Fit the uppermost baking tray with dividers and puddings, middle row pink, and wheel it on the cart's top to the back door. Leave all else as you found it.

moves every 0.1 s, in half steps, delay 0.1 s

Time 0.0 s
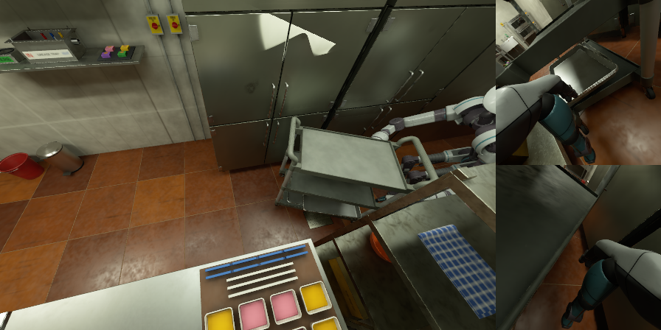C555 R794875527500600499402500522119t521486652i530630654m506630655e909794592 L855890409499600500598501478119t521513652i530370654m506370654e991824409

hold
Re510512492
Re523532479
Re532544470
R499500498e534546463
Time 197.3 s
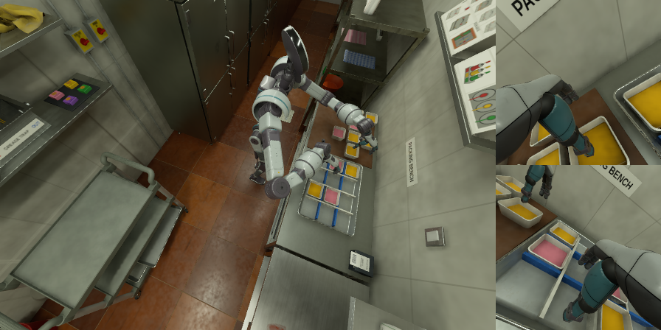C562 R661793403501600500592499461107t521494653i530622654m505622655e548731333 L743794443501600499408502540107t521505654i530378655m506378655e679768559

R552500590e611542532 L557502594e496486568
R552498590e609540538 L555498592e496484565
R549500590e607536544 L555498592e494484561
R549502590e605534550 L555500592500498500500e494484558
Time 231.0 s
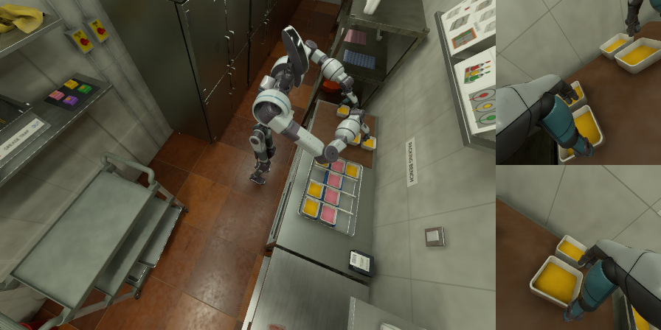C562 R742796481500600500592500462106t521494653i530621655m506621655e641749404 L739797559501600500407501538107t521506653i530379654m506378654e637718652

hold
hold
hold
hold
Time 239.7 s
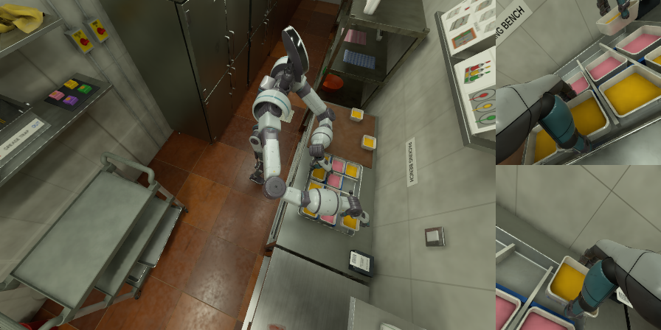C562 R680787304501600499592499461098t521500654i530618655m506618655e542724332 L645802393498600503408497540096t521499653i530383655m506382655e669770506

L518510493e502498504
L512512494498500493500e502500504
L500516500494500488500e499504504
L496512502
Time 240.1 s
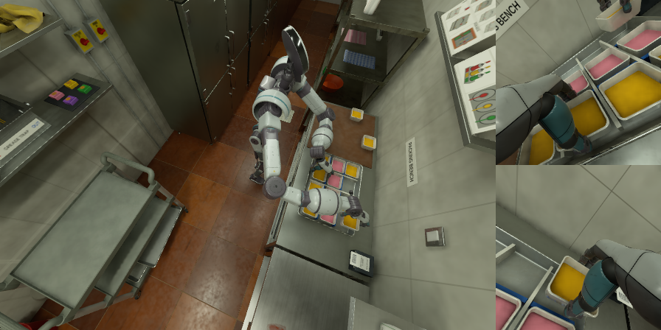C562 R680787304501600499592499461098t521500654i530618655m506618655e542724332 L648806392500600503408498540096t521500653i530383655m506383655e670770507

L499508502498500499500
hold
hold
L500498500500500500500
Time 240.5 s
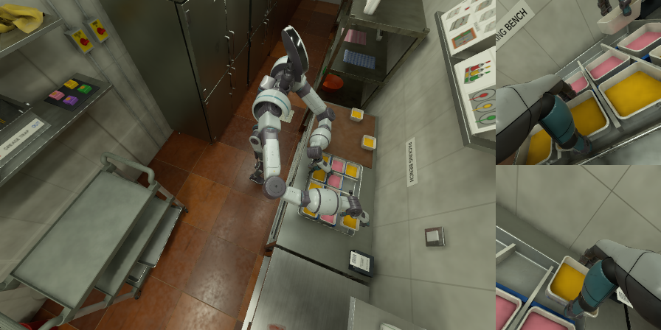C562 R680787304501600499592499461098t521500654i530618655m506618655e542724332 L648807392505600500408504540096t521500653i530383655m506383654e670770508

hold
hold
hold
hold
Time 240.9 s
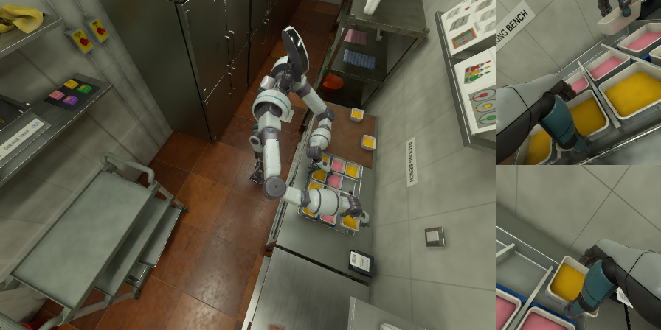C562 R680788304501600499592499461098t521500654i530618655m506618655e542724332 L648807392506600500408505540096t521500653i530383655m506383654e670770507

L499496502500500500500
hold
hold
hold
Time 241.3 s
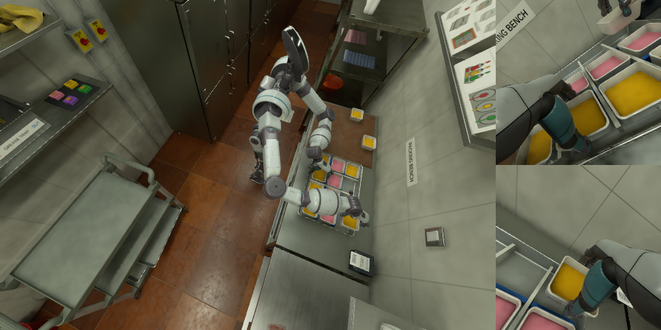C562 R680788304501600499592499461098t521500654i530618655m506618655e542724332 L648807392506600500408505540096t521500653i530383655m506383655e670770508

L500500500t502474500i500518501m500509500
Lt500491501i500506501m500503500
Lt500501500i500499500m500499500
hold
Li500499500m500499500
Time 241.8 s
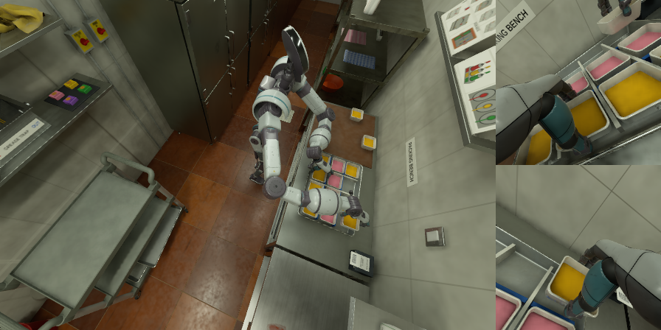C562 R680787304501600499592499461098t521500654i530618655m506618655e542724332 L648807392506600500408505540098t521501653i530383655m506382655e670770507

Lt500499500i500499500m500498500
Lt500501500i500497500m500496500
Li500497500m500495500
Lt500502500m500495500
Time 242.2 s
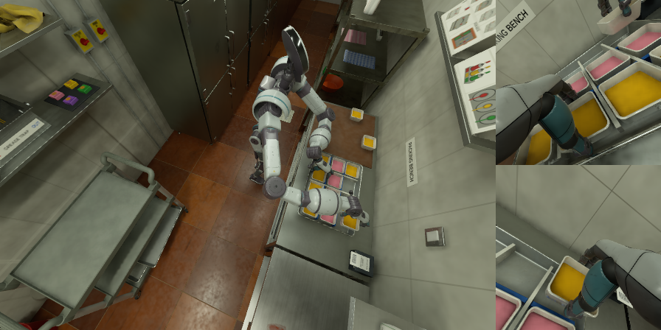C562 R680787304501600499592499461098t521500654i530618655m506618655e542724332 L648807392506600500408505540103t521504653i530380655m505381655e670770507

Lt500501501i500501500m500495500
L502494501m500495500
R501498506 L504470505502500504500m500495500
R505496514 L508446513
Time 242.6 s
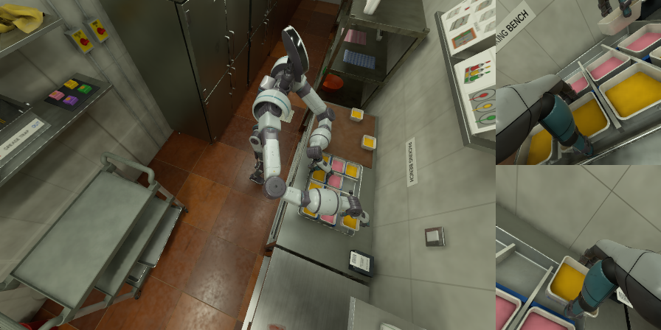C562 R680788304501600499592499461098t521500654i530618655m506618655e542724332 L648806392505600500408505539106t521505654i530379655m506377655e670770507

R514496531 L518446529500500503500m500501499e523480520
R521496549 L532462544499500504500t500501499i500499500m500503499e529484542
R526498562 L543474555499498504500m500503500e529490557
R530496570 L547480563e528492566
